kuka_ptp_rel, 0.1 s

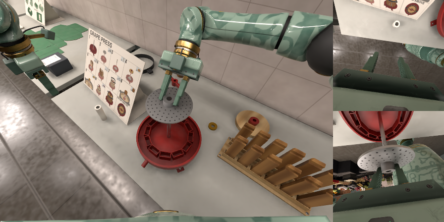R joints 98 17 -101 73 -72 108 -134, 408 -13 1124, -63 34 -70, -48 -88 0, 35. L joints 93 61 -83 92 130 -118 27, 484 373 1107, 0 0 -100, -70 -71 0, 55. Torso joints 406. Base. Head -1 52. Camera 120 -1 1436, 62 -1 -79, -1 -100 0

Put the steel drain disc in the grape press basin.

R: PTP_REL {A1 -0.21, A2 -0.10, A3 -0.11, A4 -0.26, A5 -0.10, A6 -0.04, A7 -0.22}
R: GRIP(0.0)
L: PTP_REL {A1 -0.03, A2 -0.01, A3 0.01, A4 -0.08, A5 -0.02, A6 0.02, A7 -0.08}
